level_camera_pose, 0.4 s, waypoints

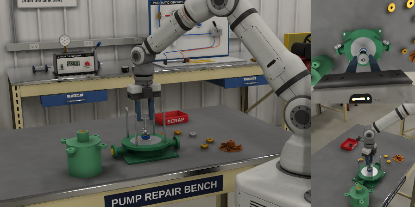R -48 405 1518, 0 100 0, 93 0 37, 35. Camera 544, -1 23 97, 100 2 0
R488601630500600500593500537035

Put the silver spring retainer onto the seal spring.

R488609630500600500593500537024
